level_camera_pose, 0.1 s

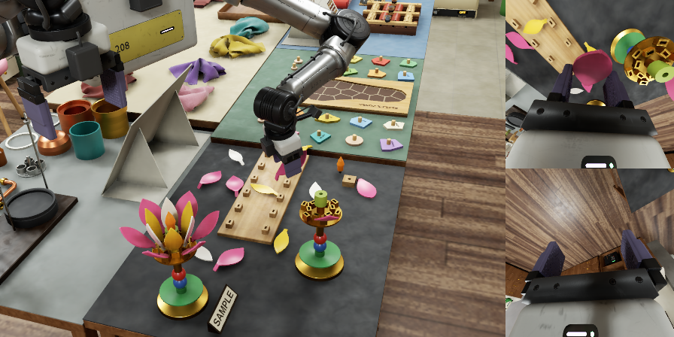R -234 325 640, 0 100 0, 68 0 74, 94. L 46 737 1128, 14 97 19, 41 12 -90, 52. Base. Camera 975, -3 55 83, 100 5 0
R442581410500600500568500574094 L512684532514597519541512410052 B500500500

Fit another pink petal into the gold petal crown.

L525681525524595521548507413046
